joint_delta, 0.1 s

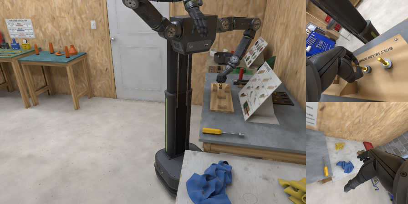R joints -4 128 33 124 -73 63 -126, 423 -231 1418, 0 0 -100, 100 0 0, 81, tips 13 -10 103, 18 89 104, 3 90 105, -11 90 102, -24 88 86. L joints 9 93 -95 127 114 -10 -130, 69 279 941, 11 -6 -99, 30 95 -2, 0, tips 16 -29 91, 17 -45 92, 5 -38 53, -8 -36 47, -18 -35 43. Torso joints 927. Base. Camera 1329 -921 1595, -81 39 -43, 44 90 -3

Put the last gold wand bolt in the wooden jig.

L499491499491501502499501t501492496i501507495m500500500r500500500l500500500 B500500500
